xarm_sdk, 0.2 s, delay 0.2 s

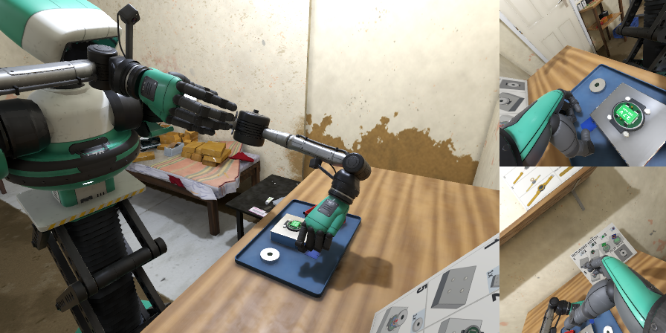R 450 116 399, 43 83 -35, 88 -48 -6, 96, tips 15 -12 123, 21 106 124, 4 106 125, -13 107 122, -28 104 102. L 557 290 28, -11 1 -99, 10 99 -1, 22, tips 17 -21 106, 17 -72 108, 6 -44 74, -10 -40 66, -22 -39 60. Base. Camera 851 -250 502, -62 68 -39, 75 66 -3
right.set_servo_cartesian([449.9, 115.8, 399.0, -170.1, -69.1, 52.2])
right.set_gripper_position(850)
right.move_thumb(14.9, -12.0, 123.1)
right.move_index(21.1, 105.6, 124.2)
right.move_middle(3.9, 106.3, 125.3)
right.move_ring(-12.6, 106.7, 121.6)
right.move_little(-28.1, 104.3, 102.2)
left.set_servo_cartesian([556.9, 289.7, 27.9, -179.6, -6.4, 173.9])
left.set_gripper_position(193)
left.move_thumb(16.7, -21.1, 106.5)
left.move_index(16.6, -72.2, 108.0)
left.move_middle(6.3, -43.5, 74.1)
left.move_ring(-10.0, -40.4, 66.0)
left.move_little(-21.6, -39.0, 60.0)
base.move(0.0, 0.0, 0.0)

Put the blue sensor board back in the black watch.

right.set_servo_cartesian([449.9, 115.8, 399.0, -170.2, -69.2, 52.2])
left.set_servo_cartesian([559.6, 290.5, 13.0, -180.4, -8.1, 178.4])
left.set_gripper_position(188)
left.move_thumb(16.7, -22.0, 106.5)
left.move_index(16.6, -72.3, 107.2)
left.move_middle(6.3, -43.5, 73.5)
left.move_little(-21.4, -39.1, 60.1)
base.move(0.1, 0.0, 0.0)
